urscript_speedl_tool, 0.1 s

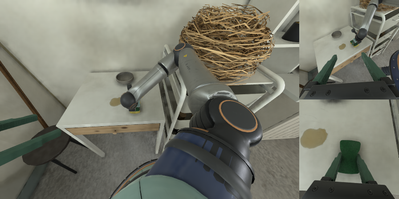R -95 510 404, -2 85 53, 100 0 4, 44. L -270 230 118, 31 55 77, 90 8 -43, 80. Camera 530, 0 74 67, 100 0 0

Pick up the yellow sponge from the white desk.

speedl(in_tool([0.000, 0.000, 0.000, 0.00, 0.00, 0.00]), a=5) # right
rq_move(130) # right
speedl(in_tool([0.000, 0.000, 0.000, 0.00, 0.00, 0.00]), a=5) # left
rq_move(0) # left
